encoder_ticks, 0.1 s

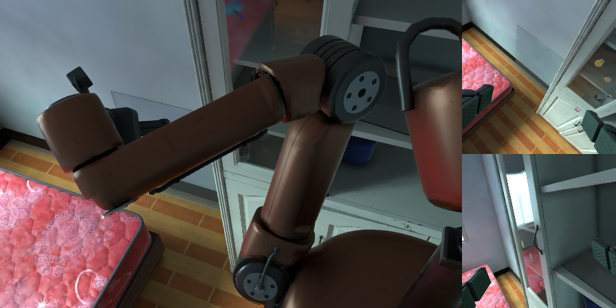R joints 41 49 17 141 -92 69 13, 361 -85 1579, 53 85 -7, 85 -52 11, 138. L joints 149 20 47 125 50 102 -111, 112 530 1683, 57 34 -75, 49 -87 -3, 125. Torso joints 633. Camera -264 126 2228, 56 29 -78, 37 -92 -8
2512,2607,2247,3652,1003,2828,2198,138,3747,2280,2580,3465,2616,3205,791,125,633

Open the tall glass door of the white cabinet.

2510,2606,2246,3649,1003,2828,2194,138,3608,2222,2542,3464,2581,3163,859,85,633
